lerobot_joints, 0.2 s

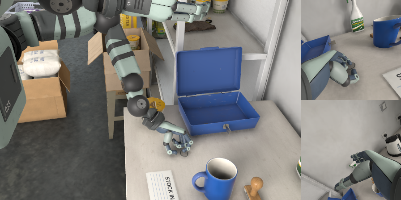R joints 151 44 81 121 66 20 74, 504 -103 546, 66 75 -9, 73 -66 -17, 81, tips 13 -10 103, 18 89 104, 3 90 105, -11 90 102. L joints 95 25 42 98 1 35 -12, 562 45 6, 15 -56 -81, -98 -18 -6, 7, tips 15 -25 90, 15 -54 91, 6 -36 62, -8 -34 56. Torso joints 738. Camera 402 -621 680, 8 82 -57, 100 -9 1
{"right_j1.pos": 151.0, "right_j2.pos": 44.1, "right_j3.pos": 81.0, "right_j4.pos": 121.1, "right_j5.pos": 65.9, "right_j6.pos": 19.8, "right_j7.pos": 73.7, "right_grip.pos": 100, "right_thumb_x.pos": 12.5, "right_thumb_y.pos": -10.3, "right_thumb_z.pos": 103.3, "right_index_x.pos": 17.8, "right_index_y.pos": 89.0, "right_index_z.pos": 104.3, "right_middle_x.pos": 3.3, "right_middle_y.pos": 89.6, "right_middle_z.pos": 105.3, "right_ring_x.pos": -10.6, "right_ring_y.pos": 89.9, "right_ring_z.pos": 102.2, "left_j1.pos": 94.7, "left_j2.pos": 24.9, "left_j3.pos": 42.0, "left_j4.pos": 98.1, "left_j5.pos": 0.9, "left_j6.pos": 35.4, "left_j7.pos": -12.4, "left_grip.pos": 9, "left_thumb_x.pos": 14.5, "left_thumb_y.pos": -25.1, "left_thumb_z.pos": 90.1, "left_index_x.pos": 14.8, "left_index_y.pos": -53.9, "left_index_z.pos": 91.2, "left_middle_x.pos": 5.7, "left_middle_y.pos": -36.4, "left_middle_z.pos": 62.2, "left_ring_x.pos": -8.5, "left_ring_y.pos": -33.8, "left_ring_z.pos": 55.8, "t1.pos": 737.6}

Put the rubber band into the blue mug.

{"right_j1.pos": 151.0, "right_j2.pos": 44.1, "right_j3.pos": 81.0, "right_j4.pos": 121.1, "right_j5.pos": 65.9, "right_j6.pos": 19.8, "right_j7.pos": 73.7, "right_grip.pos": 100, "right_thumb_x.pos": 12.5, "right_thumb_y.pos": -10.3, "right_thumb_z.pos": 103.3, "right_index_x.pos": 17.8, "right_index_y.pos": 89.0, "right_index_z.pos": 104.3, "right_middle_x.pos": 3.3, "right_middle_y.pos": 89.6, "right_middle_z.pos": 105.3, "right_ring_x.pos": -10.6, "right_ring_y.pos": 89.9, "right_ring_z.pos": 102.2, "left_j1.pos": 93.9, "left_j2.pos": 24.5, "left_j3.pos": 41.6, "left_j4.pos": 97.3, "left_j5.pos": 0.0, "left_j6.pos": 35.5, "left_j7.pos": -12.8, "left_grip.pos": 9, "left_thumb_x.pos": 14.1, "left_thumb_y.pos": -24.5, "left_thumb_z.pos": 90.0, "left_index_x.pos": 14.8, "left_index_y.pos": -54.0, "left_index_z.pos": 91.1, "left_middle_x.pos": 5.8, "left_middle_y.pos": -36.5, "left_middle_z.pos": 62.1, "left_ring_x.pos": -8.4, "left_ring_y.pos": -33.9, "left_ring_z.pos": 56.1, "t1.pos": 737.6}
